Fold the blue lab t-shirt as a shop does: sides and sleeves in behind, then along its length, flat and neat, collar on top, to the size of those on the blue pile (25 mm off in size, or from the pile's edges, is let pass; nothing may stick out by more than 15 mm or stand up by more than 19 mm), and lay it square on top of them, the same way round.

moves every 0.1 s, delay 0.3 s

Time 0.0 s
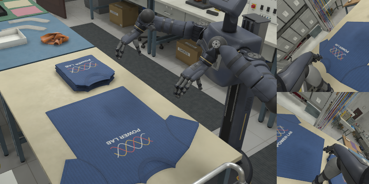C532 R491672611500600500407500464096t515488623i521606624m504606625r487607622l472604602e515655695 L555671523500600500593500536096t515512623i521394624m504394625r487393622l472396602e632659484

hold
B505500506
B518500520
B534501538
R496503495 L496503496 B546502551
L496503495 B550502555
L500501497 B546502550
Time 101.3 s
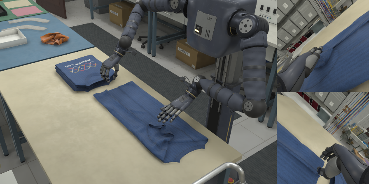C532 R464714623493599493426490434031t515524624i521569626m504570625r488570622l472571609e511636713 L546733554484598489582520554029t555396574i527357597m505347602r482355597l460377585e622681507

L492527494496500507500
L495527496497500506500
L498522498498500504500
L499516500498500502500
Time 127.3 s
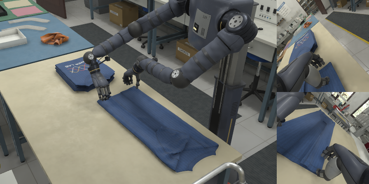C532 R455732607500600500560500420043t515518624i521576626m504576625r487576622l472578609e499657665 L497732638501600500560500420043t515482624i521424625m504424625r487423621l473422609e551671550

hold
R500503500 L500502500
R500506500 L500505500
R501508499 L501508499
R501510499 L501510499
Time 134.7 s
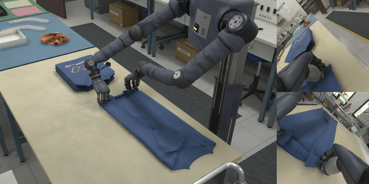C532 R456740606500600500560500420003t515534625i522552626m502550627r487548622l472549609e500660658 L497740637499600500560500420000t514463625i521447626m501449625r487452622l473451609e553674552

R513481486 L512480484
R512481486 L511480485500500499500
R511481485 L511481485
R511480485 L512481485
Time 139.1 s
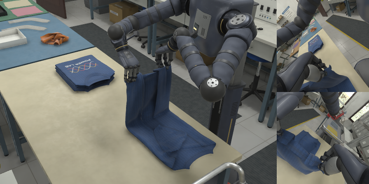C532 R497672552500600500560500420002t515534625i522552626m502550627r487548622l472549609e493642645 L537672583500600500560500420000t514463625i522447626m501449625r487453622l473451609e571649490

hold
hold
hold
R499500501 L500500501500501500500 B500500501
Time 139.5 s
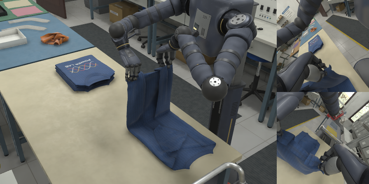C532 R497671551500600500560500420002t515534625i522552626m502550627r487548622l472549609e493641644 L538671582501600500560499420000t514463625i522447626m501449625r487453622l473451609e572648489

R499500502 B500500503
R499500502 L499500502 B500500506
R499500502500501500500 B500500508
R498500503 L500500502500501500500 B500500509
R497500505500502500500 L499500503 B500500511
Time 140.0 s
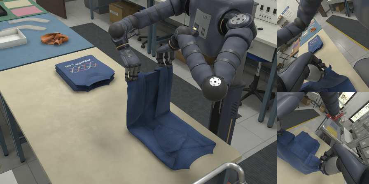C532 R497671551500600500560500420002t515534625i522552626m502550627r487548622l472549609e492641644 L538671582501600500560499420000t514463625i522447626m501449625r487453622l473451609e572648489

R497500507 L498500504500502500500 B500500513
R496500508500502500500 L498500505500502500500 B500500514
R495499509500503500500 L498499506500503500500 B500500515
R494499511500503500500 L497499507500503500500 B500500517
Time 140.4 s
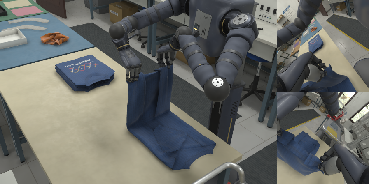C532 R498671550500600500561500421002t515534625i522552626m502550627r487548622l472549609e491642643 L539671581501600500561499421000t514463625i522447626m501449625r487453622l473451609e574648489

R493500512500503500500e497498513 L497500508500503500500 B500500518
R492500512500503500500e497498514 L497500508500503500500 B500500519
R492499513500503500500e497499515 L496500508500503500500 B500500520
R492500514500504500500 L496500509500504500500 B500500522
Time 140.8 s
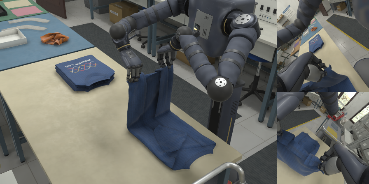C532 R499671549500600499562499421002t515534625i522552626m502550627r487548622l472549609e489642642 L539671581501600500561499421000t514463625i522447626m501449625r487453622l473451609e577648489

R492500515500504500500 L496500509500504500500 B500500522
R491500516500504500500 L495499510500504500500 B500500523
R490500517500504500500 L495499511500504500500 B500500523
R490500517501505500500 L495500511500505500500 B500500524
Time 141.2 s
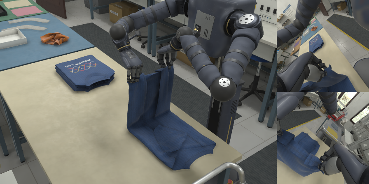C532 R499671548500600499562499422002t515534625i522552626m502550627r487548622l472549609e486642641 L539671580501600500562499422000t514463625i522447626m501449625r487453622l473451609e581649490

R490500517501505500500 L495500511500505501500 B500500524
R490500517500504500500 L495500511500504501500 B500500525
R490499518500504500500 L495500511500504500500 B500500525
R489499518500505500500 L495500511500505500500 B500500524
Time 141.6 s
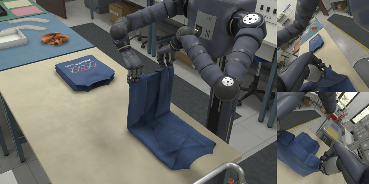C532 R500671547500600500563500422002t515534625i522552626m502550627r487547622l472549609e484642641 L539671580501600500562499422000t514463625i522447626m501449625r487453622l473451609e584649492

R489500519500505500500 L495499512500505500500 B500500524
R489500519500505500500 L495499512500505500500 B500500524
R489500518500505500500 L495500511500505500500 B500500523
R490500517500505500500 L495500511500505500500 B500500522
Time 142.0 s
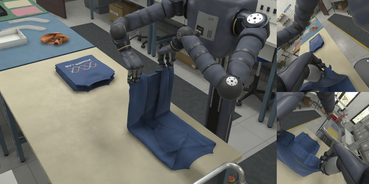C532 R500671547500600499563500422002t516534625i522552626m502550627r487547622l472549609e481643640 L539671580500600500563500422000t514463625i522447626m501449625r487453622l473451609e588649493

R491500517500505500500 L495500511500504500500 B500500522
R490500517500504500500 L495500510500504500500 B500500521
R490500516501504500500 L495500510500504500500 B500500520
R491500516501504500500e498493519 L495500510500504500500 B500500518
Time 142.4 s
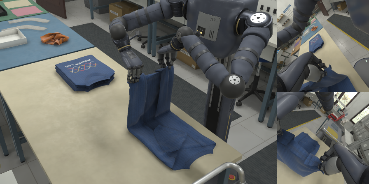C532 R500671547500600499562499422002t516534625i522552626m502550627r487547622l472549609e478643641 L539671580501600500562499422000t514463625i522447626m501449625r487453622l473451609e591649495

R492500515500504500500e499495519 L496500510500504500500 B500500517
R492499514500504500500e500497518 L496499509500504500500 B500500516
R492500513500503500500e500498516 L497499508500504500500 B500500515
R492499512500503500500 L497500507500503501500 B500500513
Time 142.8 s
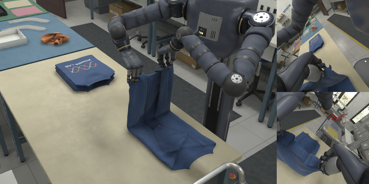C532 R499671548500600500562500422002t515534625i522552626m502550627r487547622l472549609e476641641 L539671580501600500562499422000t514463625i522447626m501449625r487453622l473451609e593649497

R494500511500503500500 L497500507500503500500 B500500511
R495500510500503500500 L497499506 B500500509
R495500509 L498499506500502500500 B500500508
R496500507500502500500 L498500505500502500500 B500500506
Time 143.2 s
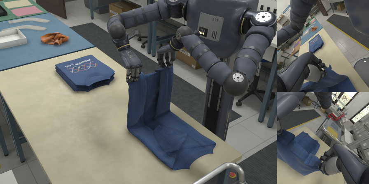C532 R498671549500600499561500421002t515534625i522552626m502550627r487547622l472549609e474640643 L539671581500600500561500421000t514463625i522447626m501449625r487453622l473451609e595649499

R497500506 L498500503500502500500 B500500504
R498500505500501500500 L499500503
R498499504500501500500 L499500503500501500500
R498499503
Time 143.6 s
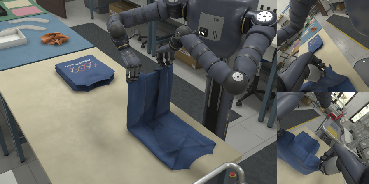C532 R498671550500600499560500420002t515534625i522552626m502550627r487547622l472549609e474639644 L538671582501600500560499420000t514463625i522447626m501449625r487453622l473451609e595648500

L500500501
R500500501500501500500
R500500500
hold
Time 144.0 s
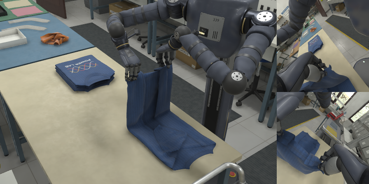C532 R497671552500600499560499420002t515534625i522552626m502550627r487547622l472549609e474638646 L538671582501600500559499420000t514463625i522447626m501449625r487453622l473451609e594648501

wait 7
R503504497 L503504497
R506508493 L506508493
R509513489 L509513489
R511517486 L511517485
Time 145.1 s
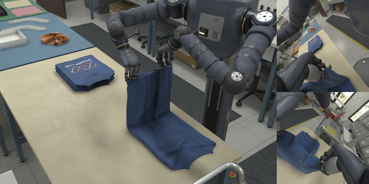C532 R497671552500600499559499419002t515534625i522552626m502550627r487547622l472549609e474638647 L538671582501600500559499420000t514463625i522447626m501449625r487453622l473451609e594648501

R512519484 L512519484
R512519484 L512518485
R512519485 L512518485
R512519485 L512519485
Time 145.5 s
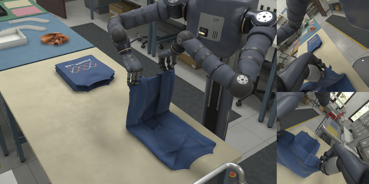C532 R500676547500600499559500419002t515534625i522552626m502550627r487547622l472549609e474642643 L541676578501600500560499420000t514463625i522447626m501449625r487453622l473451609e601651498

R512518485 L512519485
R512518485 L512519485
R512518485 L512518485
R512519485 L512518485
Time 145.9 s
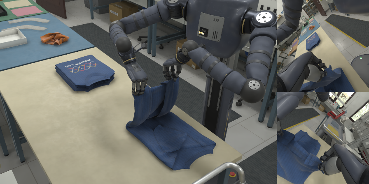C532 R505684541500600499559500419002t515534625i522552626m502550627r487547622l472549609e476647636 L546684571501600500560499420000t514463625i522447626m501449625r487453622l473451609e612655495

R512519485 L512519485
R511518485500500500500 L512519484
R512518485 L511519484
R512519485 L511518485500500501500
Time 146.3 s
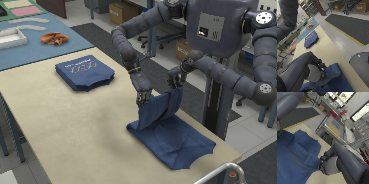C532 R510693534500600500559500419002t515534625i522552626m502550627r487547622l472549609e479652629 L551693565501600500559499420000t514463625i522447626m501449625r487453622l473451609e623657493

R512519485 L512518485
R512518485 L512518485
R512518485 L512519485
R511518485 L512519485
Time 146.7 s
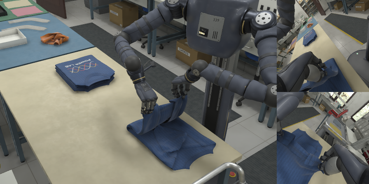C532 R515701527500600500559500419002t515534625i522552626m502550627r487547622l472549609e482656622 L556701558500600500560500420000t514463625i522447626m501449626r487453622l473451609e633657493

R511519485500499500500 L512519485500499500500i497526487
R512518485 L511518485
R510515488 L509514488
R506510492 L507510492t507458476
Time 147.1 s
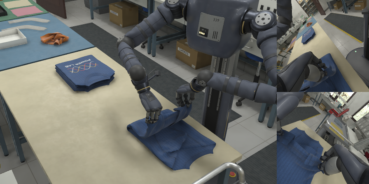C532 R520709521500600500559500419002t515534625i522552626m502550627r487547622l472549609e487660616 L561709551500600500559500420000t514463625i522447626m501449626r487453622l473451609e643657492

R503505496 L504505495
L501502498
hold
hold
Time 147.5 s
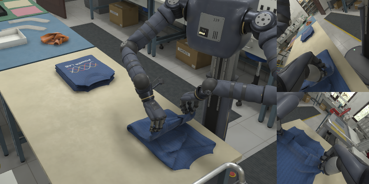C532 R525715515500600500560500420002t515534625i522552626m502550627r487547622l472549609e491663610 L565715546500600500560500420000t514463625i521447626m501449626r487453622l473451609e649657493

hold
hold
hold
R502500498 L501500499
R504501495 L503501496
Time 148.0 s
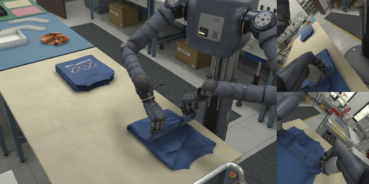C532 R525716515500600500560500420002t515534625i522552626m502550627r487547622l472549609e491663610 L566716545500600500560500420000t514463625i521446626m501449626r487453622l473451609e649657493

R506502492 L506502493
R507503490 L507503490
R508503490e504498489 L508504489
R508503490 L508503490
R507503489 L508503490
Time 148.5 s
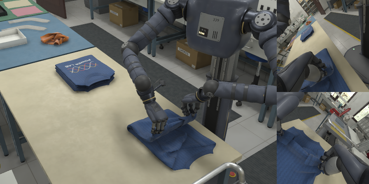C532 R526716513500600500560500420002t515534625i522552626m502550627r487547622l472549609e492664608 L567716544500600500560500420000t514463625i521446626m501449626r487453622l473451609e651656493

R508503490 L507503491
R506503492 L506503492
R505502494 L505502494
hold
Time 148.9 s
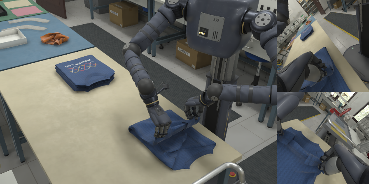C532 R529718508500600500560500420002t515534625i522552626m502550627r487547622l472549609e495663603 L570718539500600500560500420000t514463625i521446626m501449626r487453622l473451609e655654493

hold
L500500500
hold
hold
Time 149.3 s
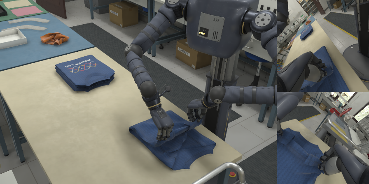C532 R531719506500600500560500420002t515534625i522552626m502550627r487547622l472549609e497664600 L572719537500600500560500420000t514463625i521446626m501449626r487453622l473451609e658653493

L500500500
hold
R500500500
R501502499 L501502499500501500500
R503505497 L503505497
R505510495 L505509494
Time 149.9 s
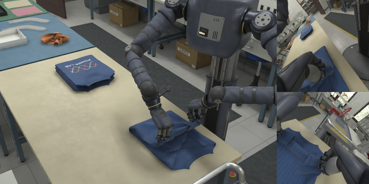C532 R531719506500600500560500420002t515534625i522552626m502550627r487547622l472549609e497664600 L572719537500600500560500420000t514463625i521446626m501449626r487453622l473451609e658653493

R506513493 L506513492
R506514492500501500500 L506515491
R506515492 L506515492
R506515493 L505515493
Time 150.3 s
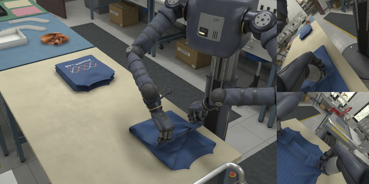C532 R533722504500600500560500420002t515534625i522552626m502550627r487547622l472549609e498665599 L573722535500600500559500419000t514463625i521446626m501449626r487453622l473451609e658653493

R505515493 L505515493
R505515493 L505516494
R505515494 L505516494
R504512495 L504514496
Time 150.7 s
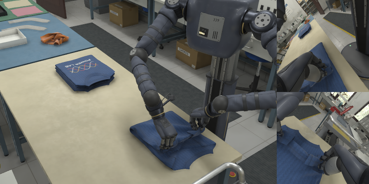C532 R535728501500600500559500420002t515534625i522552626m502550627r487547622l472549609e503667596 L576728531500600500559500420000t514463625i521446626m501449626r487453622l473451609e660654494

R502509497500500501500 L503510497
R502505498 L501506499
hold
L500500500
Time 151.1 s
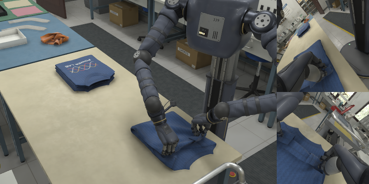C532 R537734498500600500559500420002t515534625i522552626m502550627r487547622l472549609e508668592 L578735529500600500559500419000t514463625i521446626m501449626r487453622l473451609e661656495

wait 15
R500500499t505542478i497476488m503488492r500501500l500502500 L501500499t506461479i497524489m503511494r500499500l499499500
R501499498t502523491i499496498m501503498r500508500l497510502 L502500498t503481491i499506496m502498498r499487502l498490502
R502499497t500492499i500520501m501525501r498527502l498528502 L502499497t501511500i500482500m501479501r498471501l497473502
R502499497t500474500i500527500m501528500r498535500l499531501 L502499497t501529500i499470499m502470500r500466500l500465500
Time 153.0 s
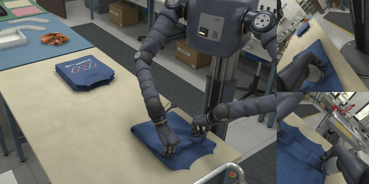C532 R537735498499600500559500420002t515534625i522552626m502550627r487547622l472549609e509668592 L578736529500600500559500420000t514463625i521446626m501449626r487453622l473451609e661656496

R502499497t500468500i499526498m502528498r500524499l501523499 L502499498t501535501i499474499m502476500r501479499
R502499498500500499500t500477500i499519498m502516498r502510498 L502499498t500523500i499482499m502483499r502490498
R501499498t500493499i500508499m501507499r502506499l502507498 L501499498t500507499i500494499m501493499r501495499l502496498
R501499498 L501499498m500497500
